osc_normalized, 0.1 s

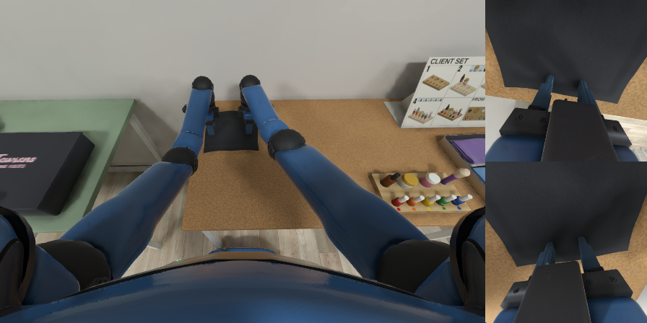R 702 -28 21, 0 0 -100, 100 5 0, 48. L 695 148 22, 0 0 -100, -100 -5 0, 49. Base. Head 0 58. Camera 99 0 672, 53 0 -85, 0 -100 0

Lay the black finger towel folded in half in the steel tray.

[0.000, 0.000, 0.000, 0.000, 0.000, 0.000, -0.02, 0.000, 0.000, 0.000, 0.000, 0.000, 0.000, -0.04, 0.000, 0.000, 0.000, 0.000, 0.000]
